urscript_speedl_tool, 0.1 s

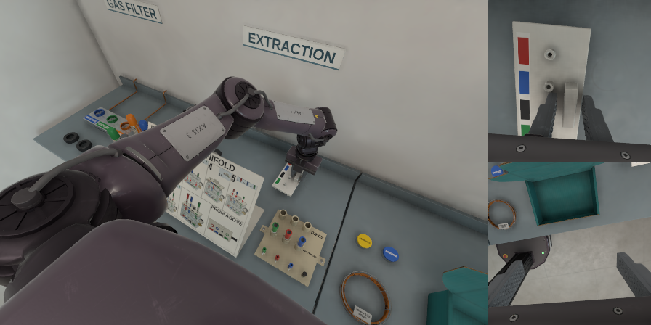R 566 250 -121, 0 100 0, 81 0 -59, 110. L 201 675 461, 0 100 0, 83 0 -55, 29. Base. Head 36 52. Camera 727, 0 79 61, 100 0 0

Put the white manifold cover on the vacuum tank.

speedl(in_tool([0.000, 0.000, 0.000, 0.00, 0.00, 0.00]), a=5) # right
rq_move(0) # right
speedl(in_tool([0.000, 0.000, 0.000, 0.00, 0.00, 0.00]), a=5) # left
rq_move(255) # left
set_base([0.000, 0.000, 0.00])
set_head([0.00, 0.00])
